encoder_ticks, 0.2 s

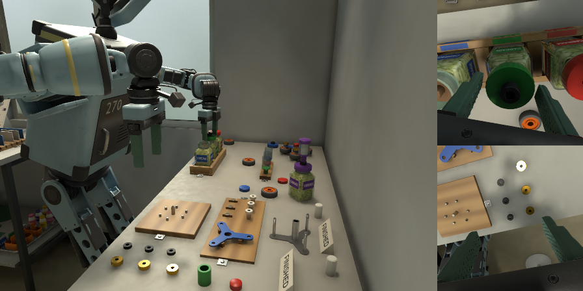R joints 126 77 -100 118 -82 95 -139, 388 -392 266, -1 1 -100, 0 -100 -1, 80. L joints 76 69 -70 132 76 -90 -139, 342 301 131, 0 0 -100, 33 95 0, 68. Torso joints 473. Base. Camera 706 -1026 494, -23 93 -28, 97 24 0
3478,2924,915,3385,1116,3133,462,80,2909,2839,1255,3546,2909,1026,469,68,473,0,0,2048

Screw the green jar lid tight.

3478,2924,915,3385,1116,3132,462,80,2909,2839,1253,3546,2908,1028,783,68,474,0,0,2048
